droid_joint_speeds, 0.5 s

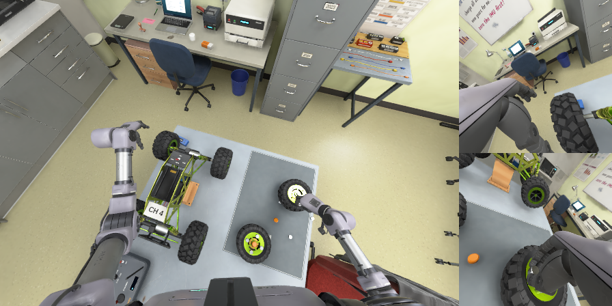R joints -36 37 103 64 -36 -51, 241 -389 890, 0 -1 -100, 78 63 0, 10, tips 15 33 124, 21 59 125, 5 59 125, -12 42 56, -28 39 52. L joints 21 22 82 23 -67 -3, 592 424 1073, 0 0 -100, -100 0 0, 96, tips 15 12 123, 26 -105 124, 5 -106 125, -16 -106 122, -40 -102 103. Torso joints 686. Base. Camera 216 -2 1773, 36 -1 -93, -4 -100 0

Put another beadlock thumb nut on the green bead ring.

[0.81, -0.18, -0.52, 0.09, -1.45, -1.50, 1.00, 0.000, 0.000, 0.000, 0.000, 0.000, 0.000, 0.000, 0.000, 0.000, 0.000, 0.000, 0.000, 0.000, 0.000, 0.000, 0.00, 0.00, 0.00, 0.00, 0.00, 0.00, 0.00, 0.000, 0.000, 0.000, 0.000, 0.000, 0.000, 0.000, 0.000, 0.000, 0.000, 0.000, 0.000, 0.000, 0.000, 0.000, 0.000, 0.000, 0.000, 0.000]
